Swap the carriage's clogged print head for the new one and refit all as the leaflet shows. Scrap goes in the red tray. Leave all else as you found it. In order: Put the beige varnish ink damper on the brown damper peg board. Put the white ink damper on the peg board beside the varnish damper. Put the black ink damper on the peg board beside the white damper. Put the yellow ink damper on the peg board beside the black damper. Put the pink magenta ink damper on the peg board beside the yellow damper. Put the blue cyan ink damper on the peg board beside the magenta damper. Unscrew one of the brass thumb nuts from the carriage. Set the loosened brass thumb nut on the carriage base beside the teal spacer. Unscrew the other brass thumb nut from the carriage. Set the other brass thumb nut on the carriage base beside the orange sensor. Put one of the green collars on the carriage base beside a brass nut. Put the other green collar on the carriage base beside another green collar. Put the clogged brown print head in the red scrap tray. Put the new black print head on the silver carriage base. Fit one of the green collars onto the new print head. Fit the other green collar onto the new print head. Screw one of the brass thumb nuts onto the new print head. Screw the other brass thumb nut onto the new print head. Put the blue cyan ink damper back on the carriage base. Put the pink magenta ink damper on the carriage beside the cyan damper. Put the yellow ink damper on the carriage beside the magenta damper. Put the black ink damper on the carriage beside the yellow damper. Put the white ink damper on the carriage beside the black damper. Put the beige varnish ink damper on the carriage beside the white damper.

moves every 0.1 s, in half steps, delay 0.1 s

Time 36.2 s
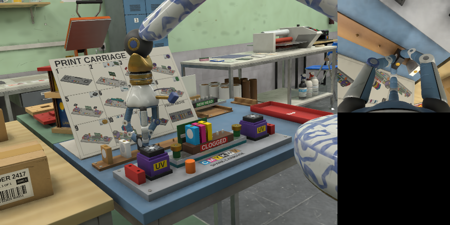C513 R479569462497600498419497442021t500498644i523512645m477513645e548465443

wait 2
Rt500515491i471488484
Rt500513492i475489487m525489487
Rt500506497i489495496m511495496
Rt500499500i500500501m500500501
Ri501500500m499500500
Rt500499500i501501500m499501500
Rt500498499i501501499m499501499
Rt500495500i503502500m497502500
Rt500482501i509506500m490506500
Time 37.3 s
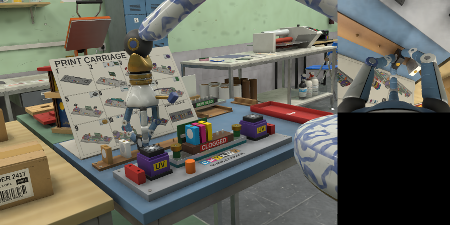C513 R479569462497600498419497442027t500495645i526514646m474514646e548465443

R500498500t500473502i512508501m487508501
R500482500i509506500m491505500
R501460498i503502500m497502500
R505432498t500496500i499500500m502499500
R513410494i497499500m503498500
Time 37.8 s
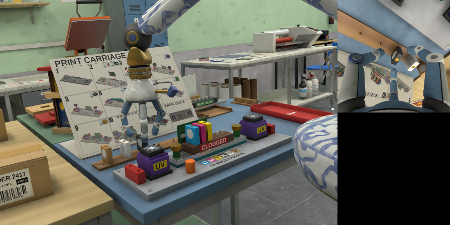C513 R479561462497600498419497442062t500467647i536521646m464521646e550461442

R534406485i496498500m504498500
R557418474501500498500i496498500m504498500
R578448463i496498500m504498500
R594476456501500496500i497498500m504498500
R601492455
